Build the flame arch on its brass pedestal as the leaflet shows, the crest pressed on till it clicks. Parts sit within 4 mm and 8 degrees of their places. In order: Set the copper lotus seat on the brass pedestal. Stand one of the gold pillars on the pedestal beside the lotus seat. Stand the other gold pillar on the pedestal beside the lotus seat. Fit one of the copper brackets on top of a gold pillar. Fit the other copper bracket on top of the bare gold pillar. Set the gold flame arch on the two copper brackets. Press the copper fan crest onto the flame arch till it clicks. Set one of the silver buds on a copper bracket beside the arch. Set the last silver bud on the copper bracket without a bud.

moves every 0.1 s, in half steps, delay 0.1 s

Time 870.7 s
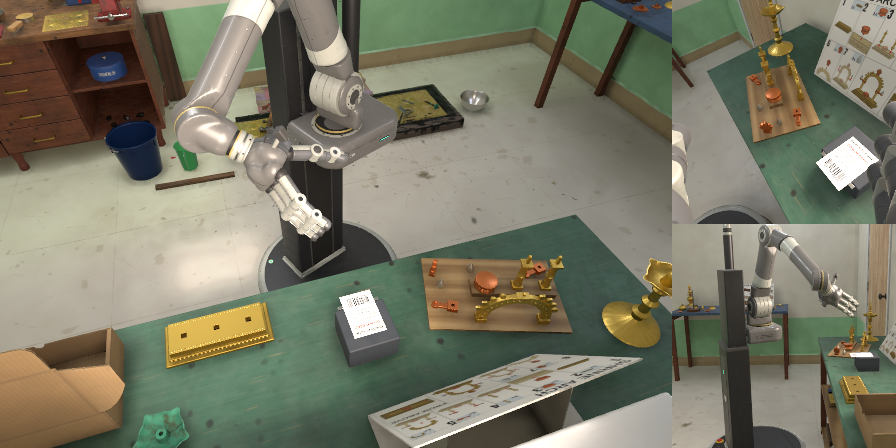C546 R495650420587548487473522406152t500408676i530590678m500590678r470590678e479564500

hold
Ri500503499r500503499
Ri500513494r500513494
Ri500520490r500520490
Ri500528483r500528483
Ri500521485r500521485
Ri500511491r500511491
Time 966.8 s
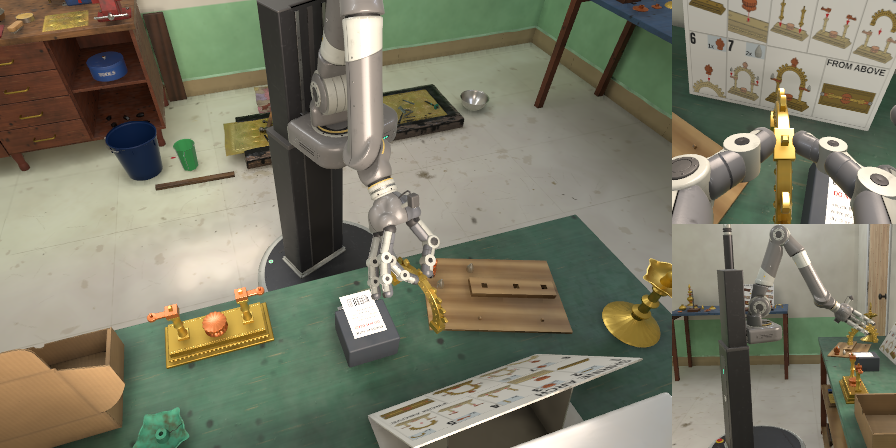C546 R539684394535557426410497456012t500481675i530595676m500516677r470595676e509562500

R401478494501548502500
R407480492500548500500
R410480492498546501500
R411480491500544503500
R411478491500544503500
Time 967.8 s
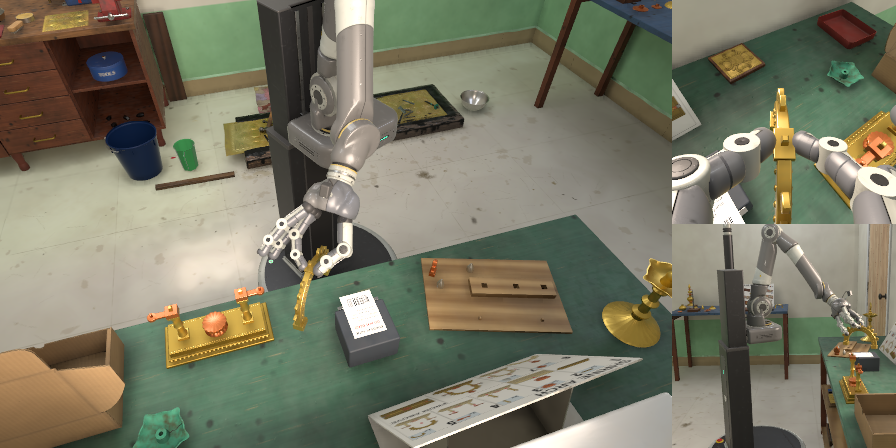C546 R484674392464558427409497542012t500481675i530595676m500516677r470595676e508560508

R393476487500554503500
R390474487500554503500
R392474485501552502500
R395476486501550502500
R406480487500544503500
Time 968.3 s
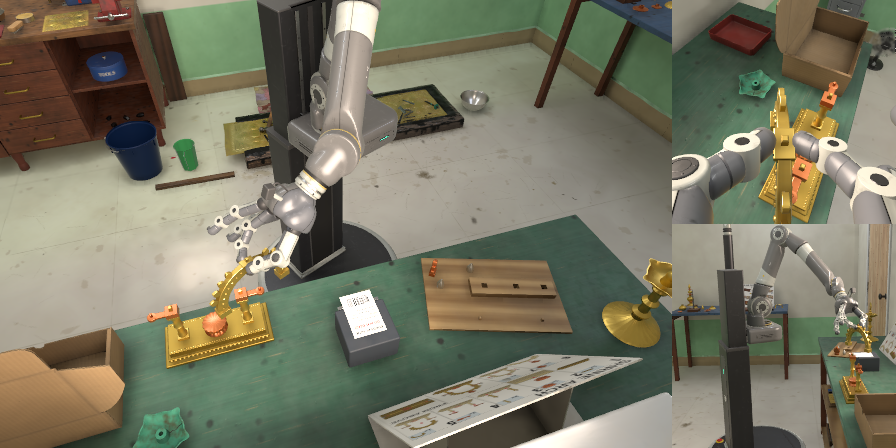C546 R454668390433558453441496580012t500481675i530595676m500516677r470595676e514564496

R417486489500540503500
R431496491500532503500
R444510492500526503500
R466518495501516502500
R488524497500506500500
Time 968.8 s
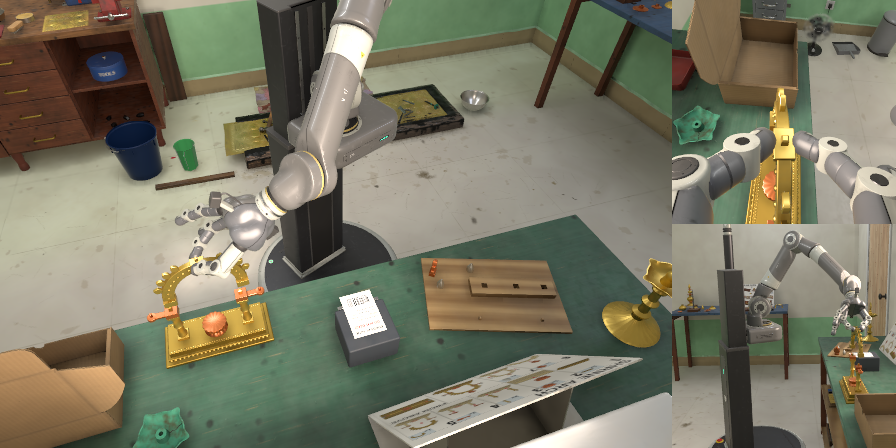C546 R432667388421558480472496596012t500481675i530595676m500516677r470595676e516573479

R498516501
hold
hold
R500500500
R501502502500502503500
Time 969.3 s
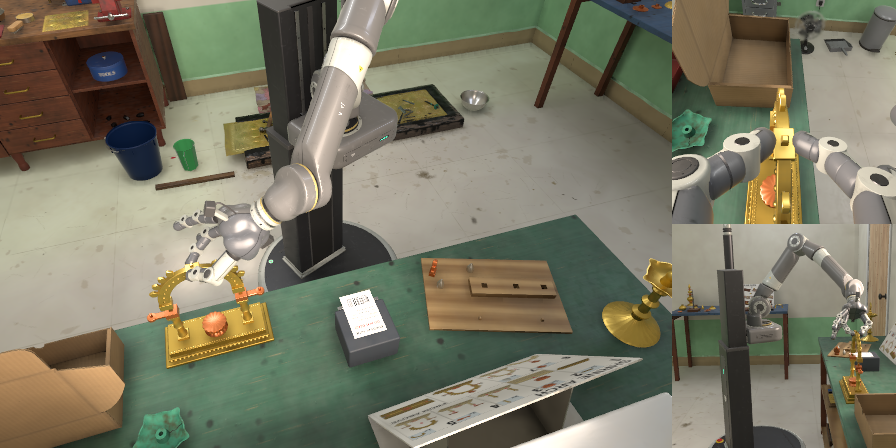C546 R430670388420558482475496597012t500481675i530595676m500516677r470595676e517575476

R502506503
R502508503500502503500
R501506502
R500506500
R500508500
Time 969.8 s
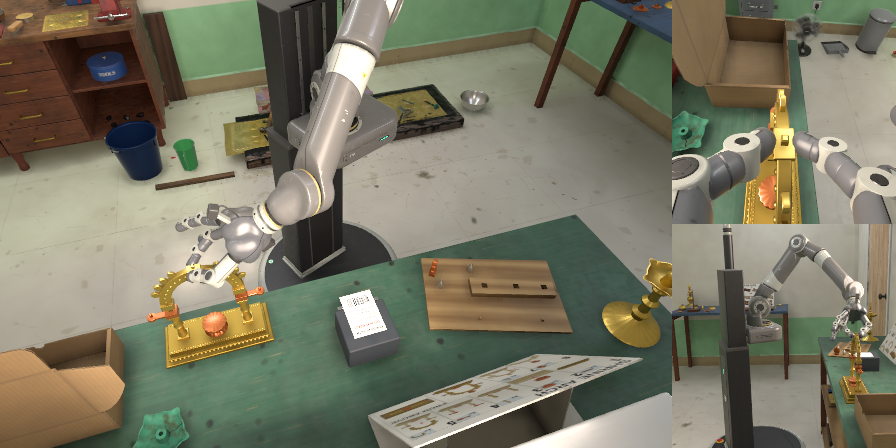C546 R430672388419556483477495597012t500481675i530595676m500516677r470595676e519577474

R501508502
R501508502
R500506500
R500506500
R500504500
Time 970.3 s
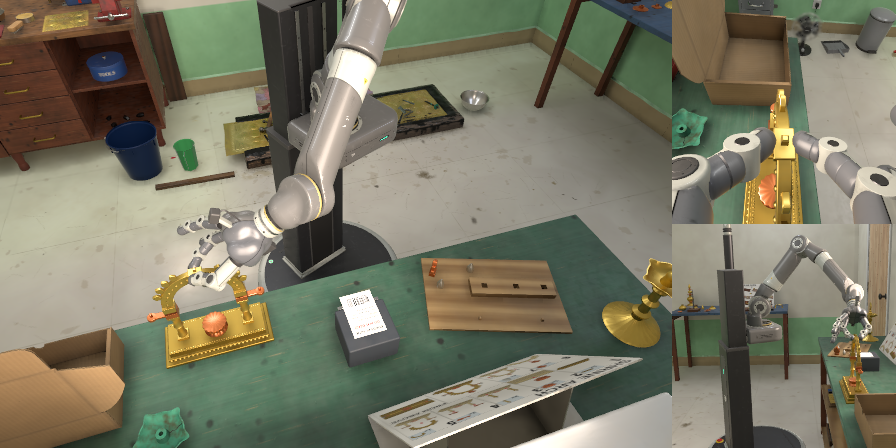C546 R430675388419556483477495597012t500481675i530595676m500516677r470595676e519578472

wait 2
Rt500512496m500482493
Rt500502499m500497499
Rt500499500m500501500
Rt500498500m500502500
Rt500497500m500503500
Rt500495500i500505498m500505500r500505498
Rt500494500i500517491m500505500r500517491
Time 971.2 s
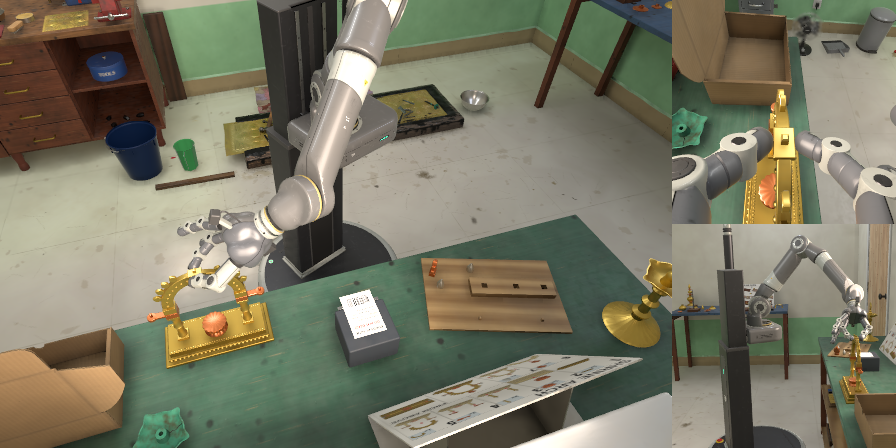C546 R430675388419556483477495597018t500478675i530595676m500520678r470595676e519578472

Ri500520488m500504500r500520488
Ri500518488r500519488
R500500500i500514490r500513490
Ri500510493r500509493
hold
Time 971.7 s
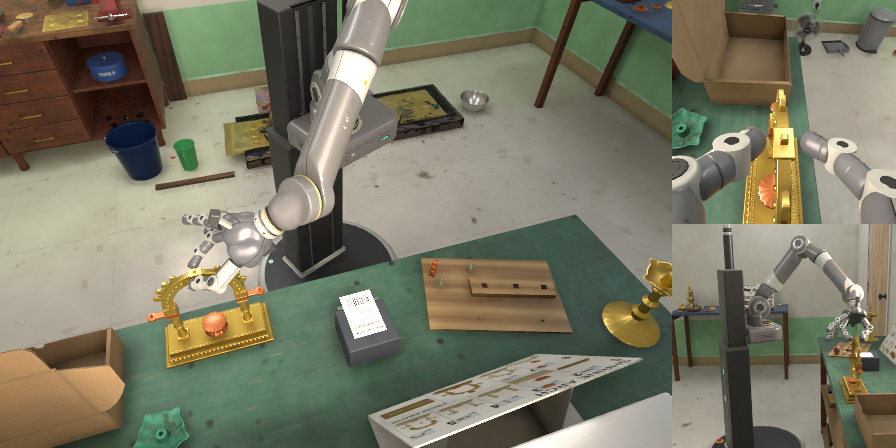C546 R430676388419556483477495597028t500473676i530621660m500524678r470621661e519578472

Ri500502498r500505496
Ri500502498
Ri500503497
R500498500i500502498m500499500
R501492502t500505499i500501499m500491498r500498502
R504486502t500501500i500503497m500499500r500499500
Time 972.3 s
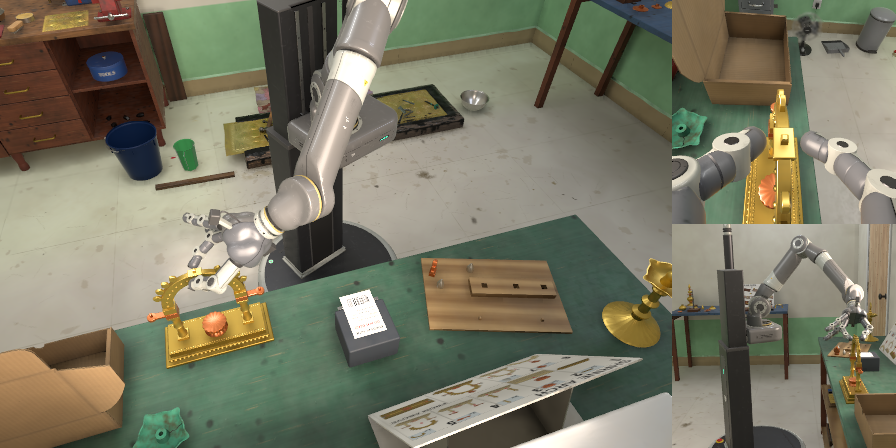C546 R430675388419556483477495597028t500473676i530622659m500524678r470625657e519578472

R507478502t500507498i500501499m500490497r500498502
R508470501t500500501i500505496m500503501r500501499
R510462503r500504496
R522462506500498500500i500503497r500503497
R545472517500492500500i500501499r500503497
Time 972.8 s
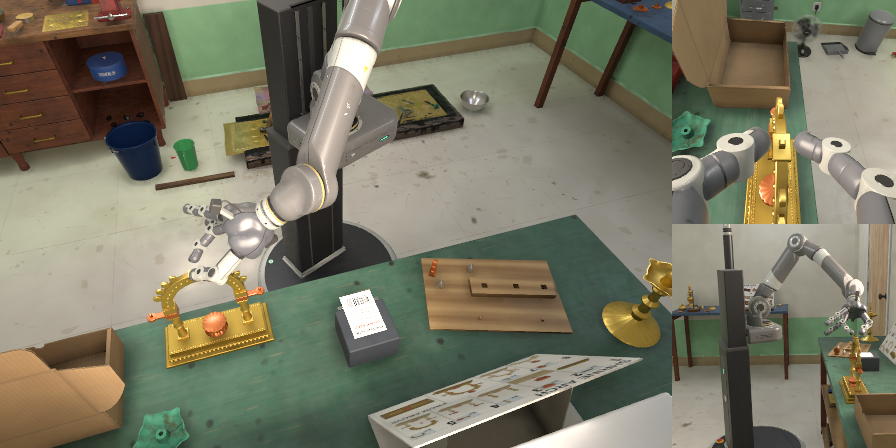C546 R432668389419556483476496597021t500476675i530624658m500520677r470622659e518575477

R569488526500488497500r500504496
R585508534500486497500
R595526537502484499500
R599534539502482499500
R601536539500480497500
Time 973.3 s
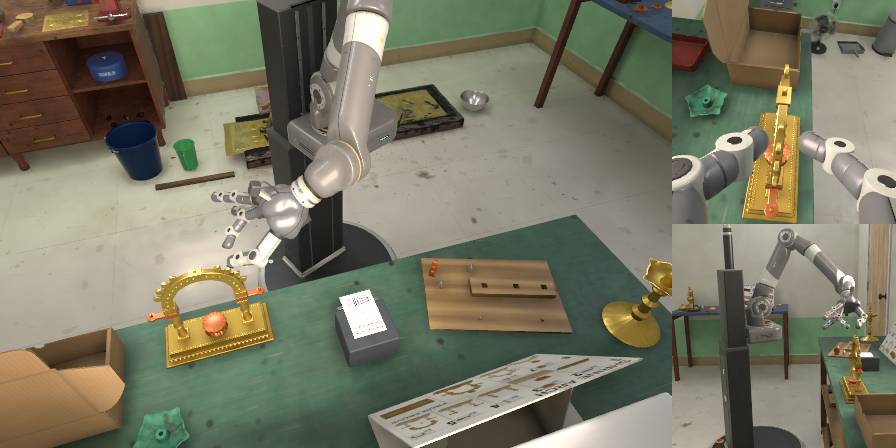C546 R452667396423557473465496593024t500475676i530625657m500522678r470622660e520567491

R600536541502480496500
R600536541503482498500
R600536541503482498500
R600536541503480498500
R599536539502480496500
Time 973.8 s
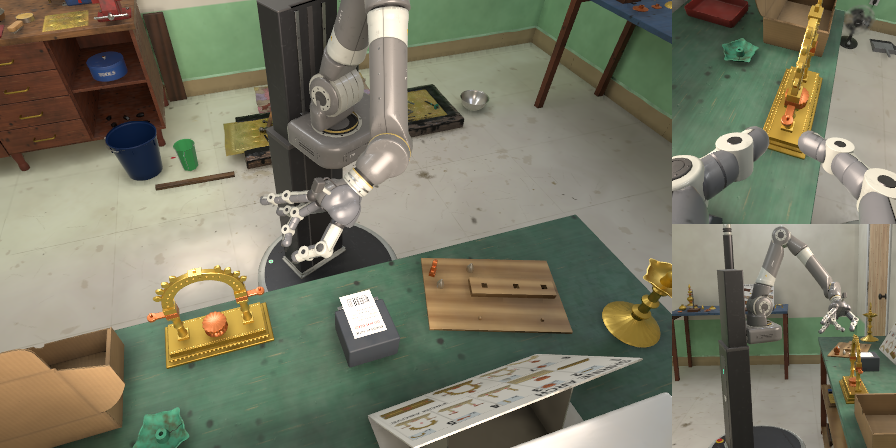C546 R480677407430559460447496585024t500475676i530625657m500522678r470622660e522564502

R599536539502482496500
R601536539503482498500
R601536539503480498500
R599536539503480498500
R599536539503480498500
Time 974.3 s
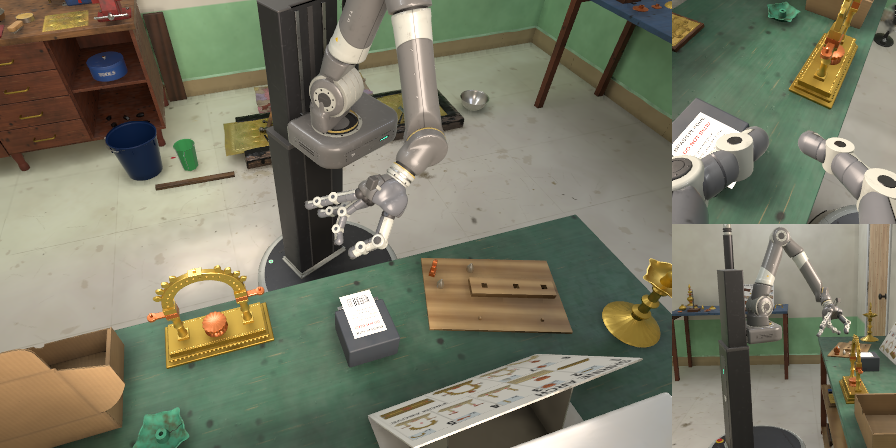C546 R509688417440561448432496573024t500475676i530625657m500522678r470622660e528565506

R599536539503480498500
R600536541503480498500
R600536541503480498500
R597534537502480496500e547518520
R593532535503482498500e544520519
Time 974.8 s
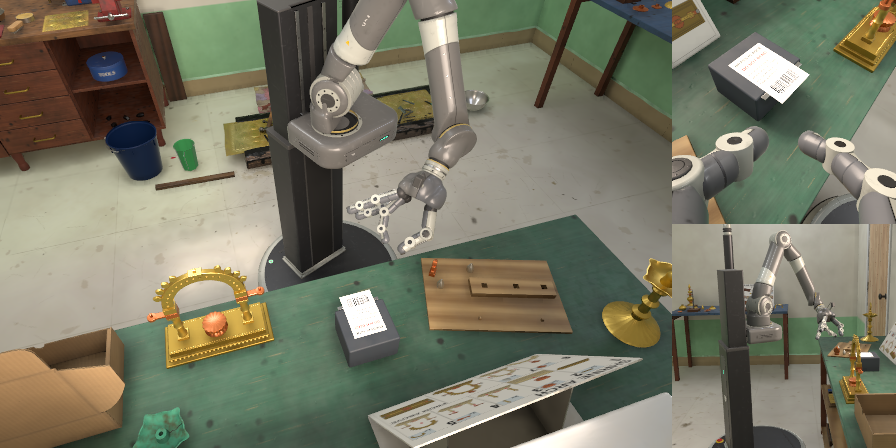C546 R537698428452563439419495559024t500475676i530625657m500522678r470622660e540569509

R585532534503482498500
R576530528503484498500
R564528522502486499500
R553530518502488499500
R536532511502492499500
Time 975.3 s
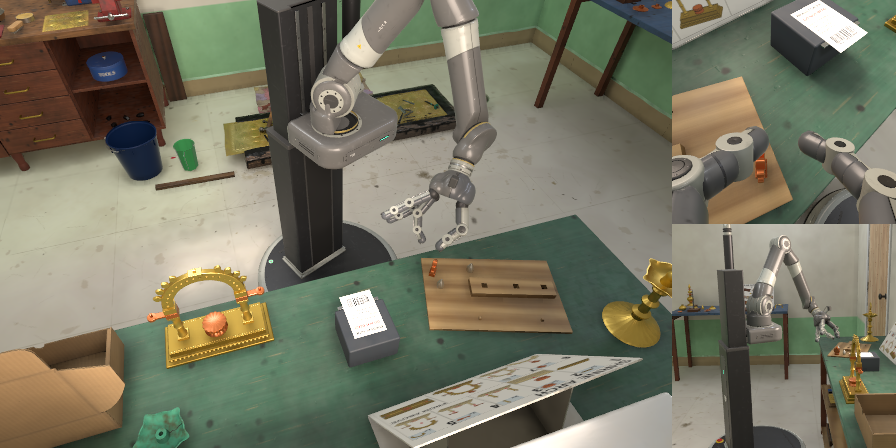C546 R560706436463565434411495545024t500475676i530625657m500522678r470622660e552574513

R517530503
R506524498
hold
hold
hold
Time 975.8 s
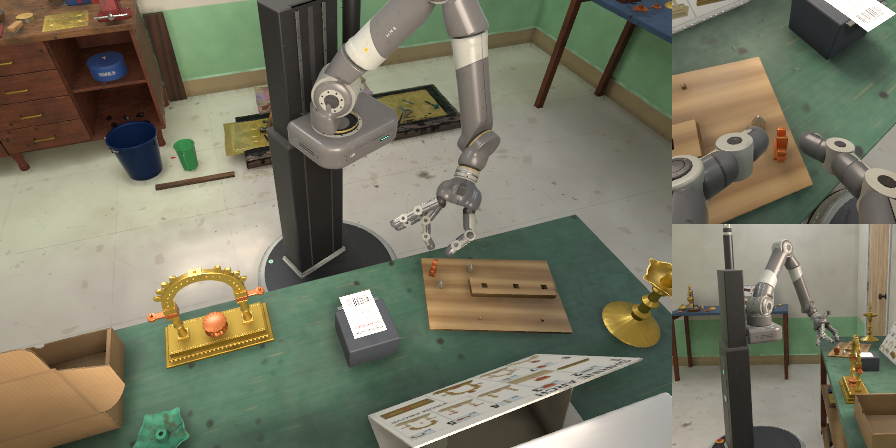C546 R566713437465565433409495542024t500475676i530625657m500522678r470622660e558579513

hold
R496518495
R493534490
R494540489
R496538491
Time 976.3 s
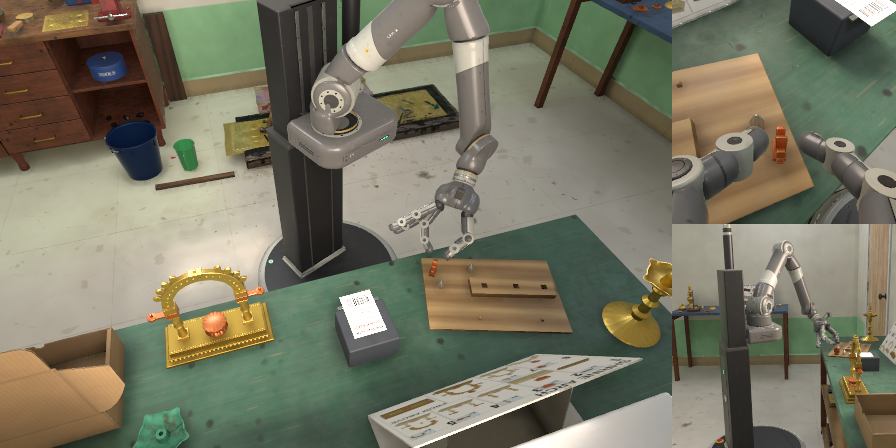C546 R565717436465565433409495542024t500475676i530625657m500522678r470622660e561581512

R494534492
R495530494
R496524495
R498516497
R499508498
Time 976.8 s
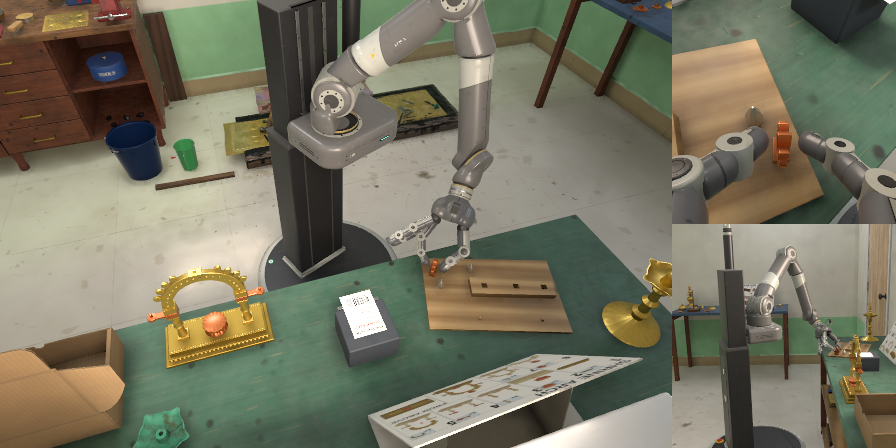C546 R564726434465565433410495542024t500475676i530625657m500522678r470622660e568588510

hold
hold
Rt500505500m500497501r500503497
Rm500496501
Rt500506500m500495500
Rt500506500m500494500
